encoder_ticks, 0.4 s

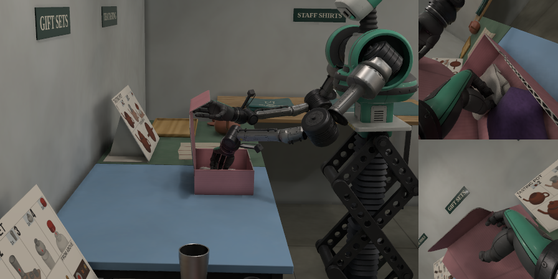R joints 16 34 -31 92 24 14 87, 572 -102 253, 42 91 1, 86 -40 32, 70, tips 9 4 124, 23 81 126, 3 96 124, -14 98 120, -27 88 109. L joints 44 22 -61 69 83 -45 -72, 513 -8 28, 24 -13 -96, 0 99 -13, 5, tips 14 -30 125, 20 -49 125, 4 -51 125, -13 -47 121, -28 -49 110. Torso joints 339. Base. Camera 542 1999 644, 1 -97 -23, -100 -1 2
2230,2430,1696,3096,2317,2212,3040,70,9,4,124,23,81,126,3,96,124,-14,98,120,-27,88,109,2549,2298,1357,2834,2989,1532,1223,5,14,-30,125,20,-49,125,4,-51,125,-13,-47,121,-28,-49,110,339,0,0,2048

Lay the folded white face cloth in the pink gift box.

2218,2479,1706,3100,2322,2243,3053,65,15,7,125,21,87,126,4,88,125,-12,88,122,-27,90,109,2548,2297,1356,2833,2989,1528,1225,3,16,-34,124,21,-59,126,4,-61,125,-14,-62,122,-29,-61,111,338,0,0,2048
